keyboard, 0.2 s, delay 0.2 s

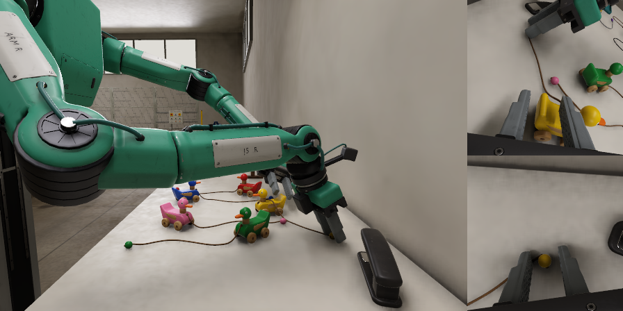R 206 239 557, 43 89 13, 28 1 -96, 30. L 131 202 735, 6 46 -89, -89 -37 -25, 34. Camera 1106, 0 14 99, 100 1 0

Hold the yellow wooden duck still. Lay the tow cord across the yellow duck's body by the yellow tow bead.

R> a12 r34 s2 z40 L> a6 r25 w26 z36
